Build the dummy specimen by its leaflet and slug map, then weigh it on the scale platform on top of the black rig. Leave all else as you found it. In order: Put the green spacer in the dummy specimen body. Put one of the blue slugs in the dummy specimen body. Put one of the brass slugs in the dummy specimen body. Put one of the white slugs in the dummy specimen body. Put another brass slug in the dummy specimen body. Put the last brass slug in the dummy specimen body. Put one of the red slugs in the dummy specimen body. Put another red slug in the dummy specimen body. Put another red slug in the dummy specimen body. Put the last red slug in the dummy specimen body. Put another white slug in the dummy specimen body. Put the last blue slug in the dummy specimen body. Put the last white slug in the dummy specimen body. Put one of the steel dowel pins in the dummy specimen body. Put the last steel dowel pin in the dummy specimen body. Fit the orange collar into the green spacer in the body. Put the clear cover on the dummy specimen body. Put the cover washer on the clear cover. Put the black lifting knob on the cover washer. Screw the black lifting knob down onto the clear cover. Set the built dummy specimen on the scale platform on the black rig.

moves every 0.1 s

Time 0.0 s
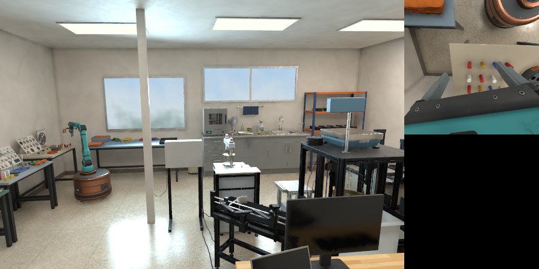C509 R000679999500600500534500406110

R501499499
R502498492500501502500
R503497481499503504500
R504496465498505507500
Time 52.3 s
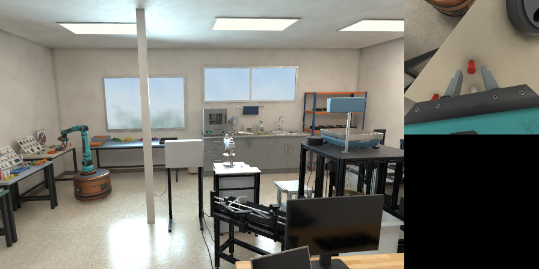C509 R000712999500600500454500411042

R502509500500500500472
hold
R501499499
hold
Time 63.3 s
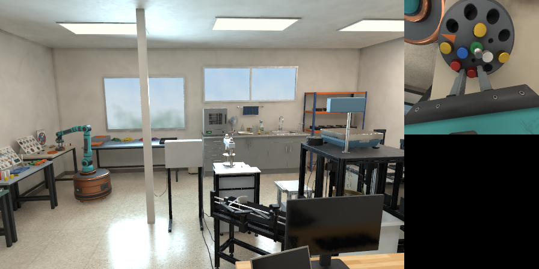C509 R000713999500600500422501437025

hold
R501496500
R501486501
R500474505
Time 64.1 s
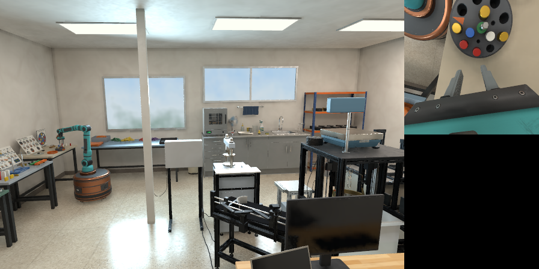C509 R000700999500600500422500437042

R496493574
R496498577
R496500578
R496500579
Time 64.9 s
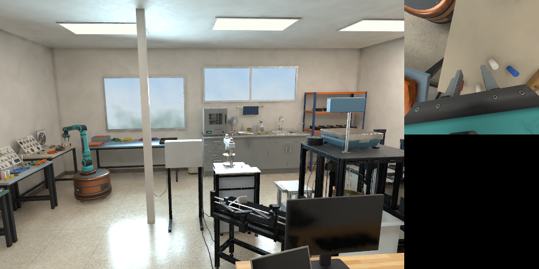C509 R000699999500600499422500437042

R496504577
R496508573
R497516556
R499522537
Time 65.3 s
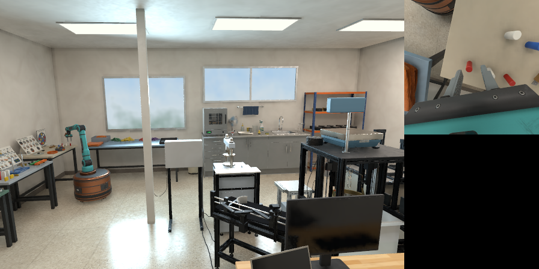C509 R000703999500600499422500437042

R500520517
hold
R501504501
hold
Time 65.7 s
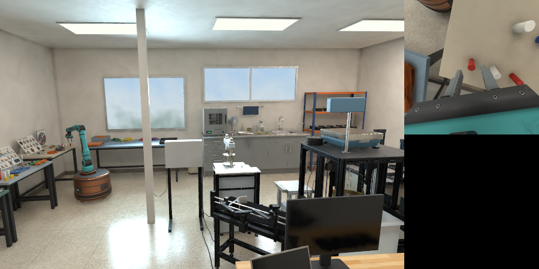C509 R000707999500600500422500437042

hold
R501507500
R501515500
R501521500
R501522500
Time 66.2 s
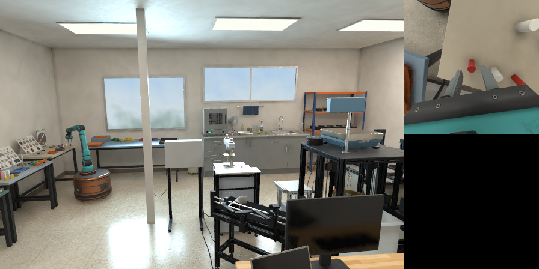C509 R000711999501600500422501437042

R501515500
hold
hold
R501499499500500501472
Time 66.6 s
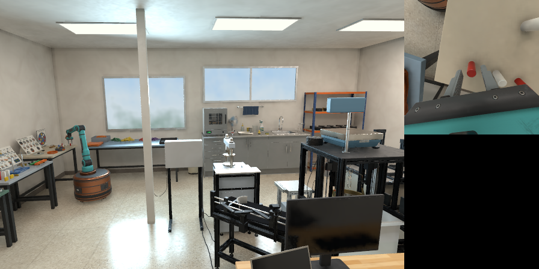C509 R000715999501600500422501437042

R501499499
hold
R502499499500500500500
R502497499
R502488498500500500494
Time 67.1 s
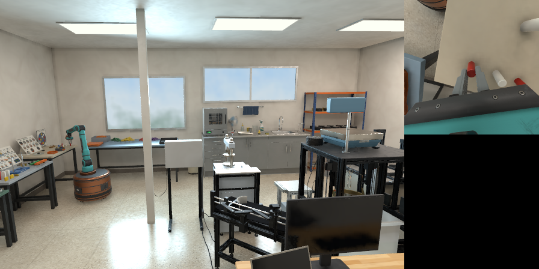C509 R000715999500600500422500437019

R502477494
R506468479
R510466462
R514472445
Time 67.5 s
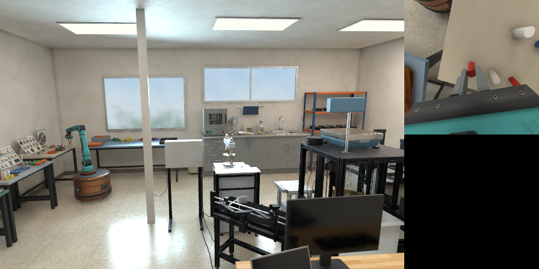C509 R000709999500600500422500437019

R516480435
R517487430
R517491429
R518492428
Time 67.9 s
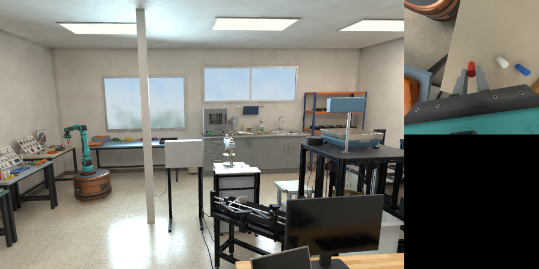C509 R000703999500600501422500437019

R518492428
R518491428
R518491428
R518492428
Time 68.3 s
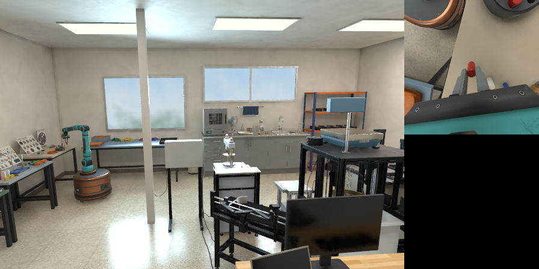C509 R000700999500600501422501437019

R518492428
R517492428
R518492428
R518491428
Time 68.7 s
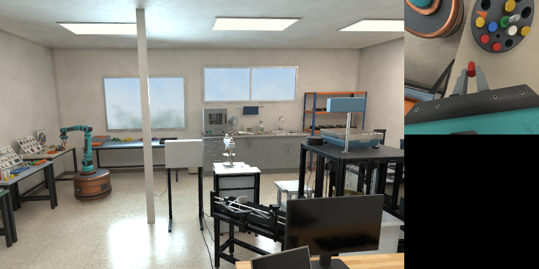C509 R000698999500600501422501437019

R518492428
R517495430
R516500434
R513510449
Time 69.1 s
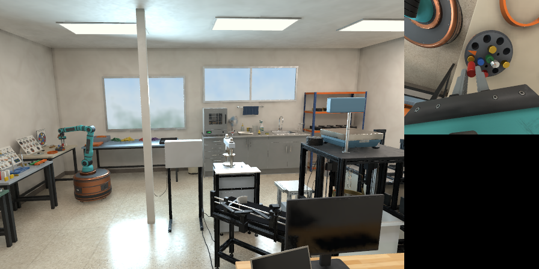C509 R000696999500600501422501437019

R509518467
R504518484
hold
hold
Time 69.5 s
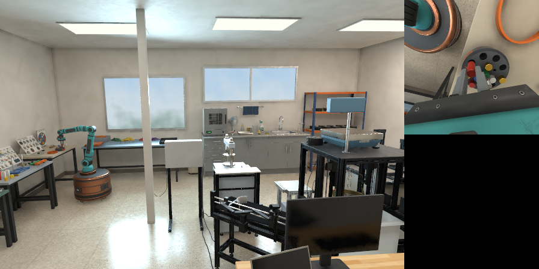C509 R000701999500600500422500437019

hold
hold
R501502500
R501505500
R501508500
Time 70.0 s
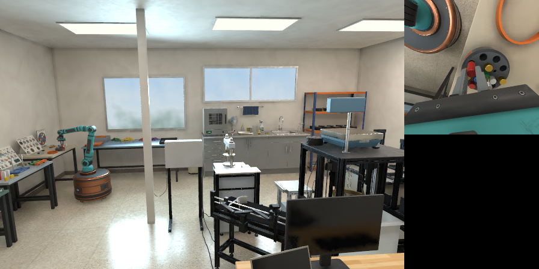C509 R000702999500600500422500437019

R501509500
R500513500
R500517500
R501521500
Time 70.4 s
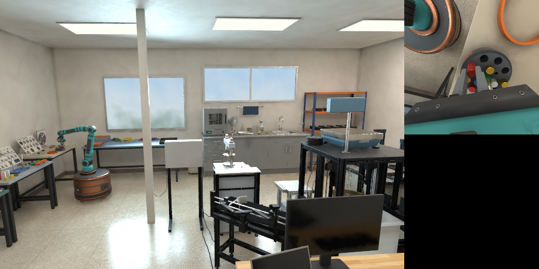C509 R000706999500600500422500437019

R501521500
R501514500
hold
R501502500
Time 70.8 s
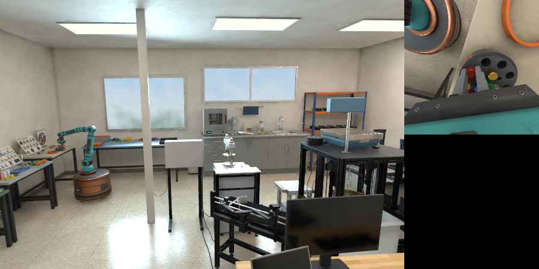C509 R000712999500600500422500437019

hold
hold
R501501500500500500510
R501501500500500500506
hold
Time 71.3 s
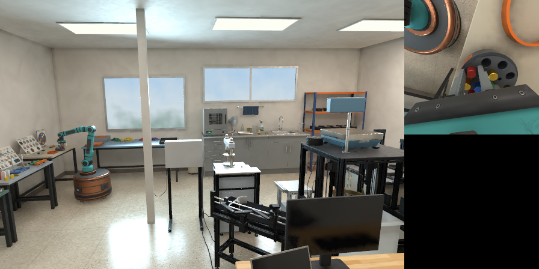C509 R000712999500600500422500437029

hold
R501492500
R501480501
R498464505
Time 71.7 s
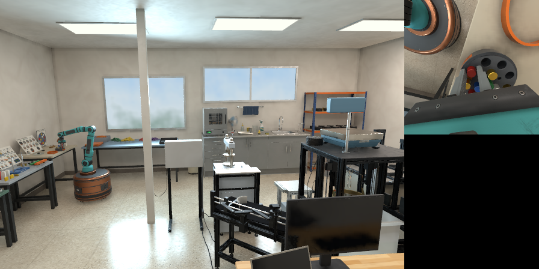C509 R000711999500600500422500437025

R493449513500501500500
R485447525500502500517
R476456541
R468473553500503500500
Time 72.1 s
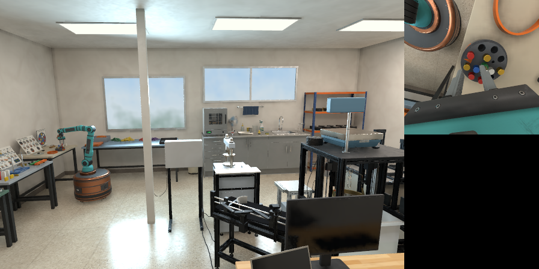C509 R000696999500600500421500438042

R463488561500504500500
R461498565500504500500
R460503566501504500500
R460505567501504500500
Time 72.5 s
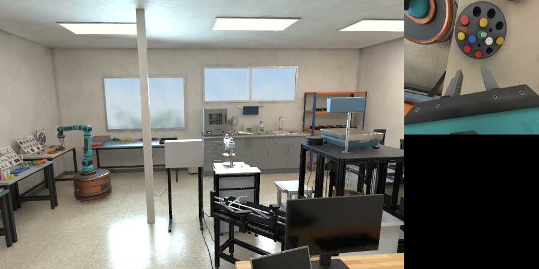C509 R000693999500600499419500442042

R460506567501504500500
R461506567501504500500
R461506567501504500500
R461506566501504500500
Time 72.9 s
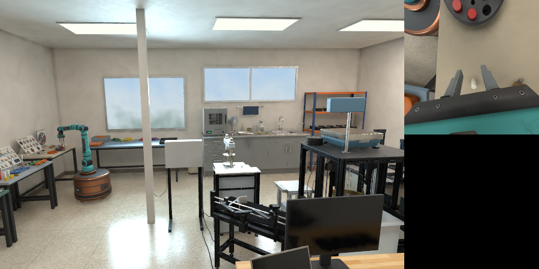C509 R000695999500600500416500445042

R460506566501504500500
R460506566501504500500
R460505566501504501500
R460505566501504501500
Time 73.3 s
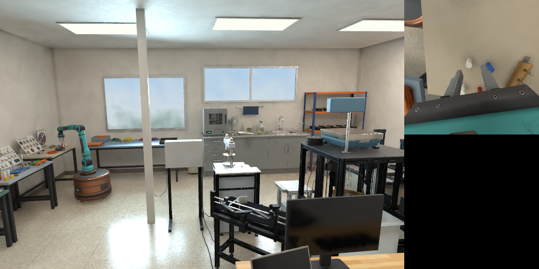C509 R000697999501600500414500449042

R460505566500504501500
R461507565500504500500
R461511564500504500500
R468516554501504500500
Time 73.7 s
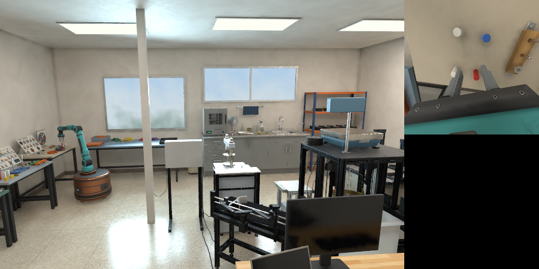C509 R000699999500600499412500453042

R477523538
R488523521
hold
R500507502
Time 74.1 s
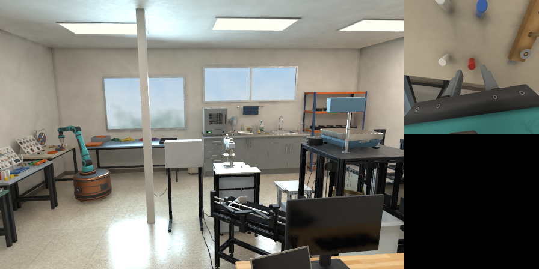C509 R000706999500600500411500455042

hold
hold
hold
R501506499
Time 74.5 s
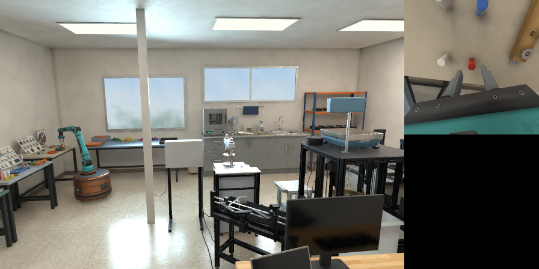C509 R000707999500600500411500455042

R501514499
R501521499
R501522499
R501516499
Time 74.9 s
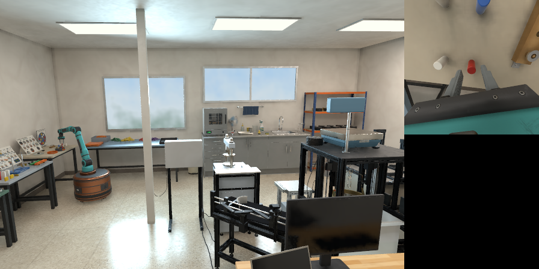C509 R000713999500600500411500455042

hold
hold
R501499500500500500472
hold
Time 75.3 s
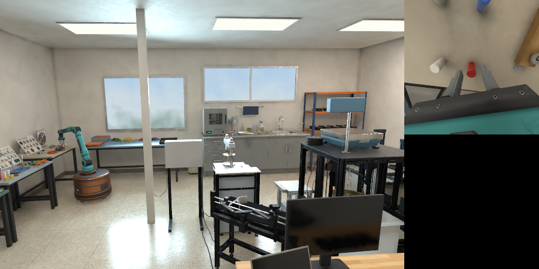C509 R000715999500600500411500455042

hold
hold
R502497499
R502487498500500500494
R503474496
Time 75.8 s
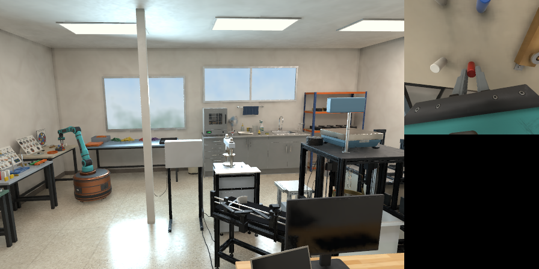C509 R000714999501600500411501455019

R506458487500501501500
R511448476
R518451461500503500500
R524461448500503500500
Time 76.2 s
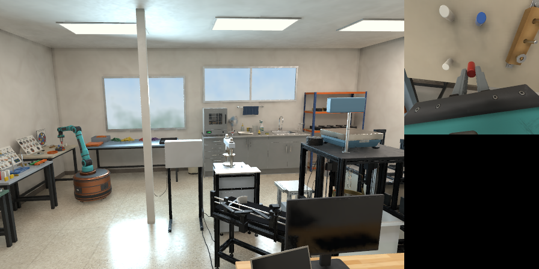C509 R000701999500600500410500456019

R528474439500504500500
R530483434500504500500
R531487432500505500500
R531490431499504500500
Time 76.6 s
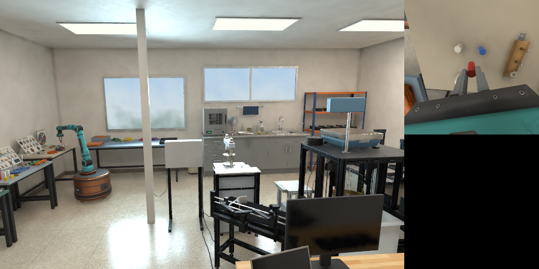C509 R000694999500600501408500460019

R531490431499504500500
R531490431499504500500
R531490431500505500500
R531490431500505500500
